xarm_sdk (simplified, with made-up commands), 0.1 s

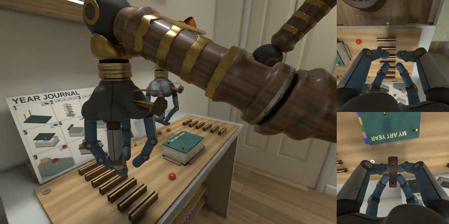R 681 0 931, 1 1 -100, 80 61 1, 27, tips 0 -23 177, 23 3 177, 3 24 176, -23 -3 177. L 511 330 961, 0 0 -100, -71 71 0, 34, tips 0 27 179, 26 0 179, 0 -26 179, -26 0 179. Base. Camera 249 504 1168, 59 -75 -30, -79 -61 -1
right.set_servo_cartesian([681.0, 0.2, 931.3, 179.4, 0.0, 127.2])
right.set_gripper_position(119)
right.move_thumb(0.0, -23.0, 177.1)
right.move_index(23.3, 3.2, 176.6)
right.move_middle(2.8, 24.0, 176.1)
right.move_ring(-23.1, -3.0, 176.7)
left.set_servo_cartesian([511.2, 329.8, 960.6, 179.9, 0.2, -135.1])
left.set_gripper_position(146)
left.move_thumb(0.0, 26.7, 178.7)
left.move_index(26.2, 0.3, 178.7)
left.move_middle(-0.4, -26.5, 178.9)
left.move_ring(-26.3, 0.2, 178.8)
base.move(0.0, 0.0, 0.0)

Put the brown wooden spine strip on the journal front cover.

right.set_servo_cartesian([644.3, 28.5, 943.7, 180.0, 0.0, 129.6])
right.set_gripper_position(55)
right.move_thumb(0.0, -19.3, 175.4)
right.move_index(17.5, 0.3, 174.0)
right.move_middle(0.1, 18.5, 173.7)
right.move_ring(-16.7, -0.2, 173.9)
left.set_servo_cartesian([511.0, 329.9, 960.7, 180.0, 0.2, -135.1])
left.move_thumb(0.0, 26.5, 178.9)
left.move_index(25.9, 0.1, 179.0)
left.move_middle(-0.6, -26.3, 178.7)
left.move_ring(-26.9, 0.1, 179.3)
base.move(0.1, 0.1, 0.0)
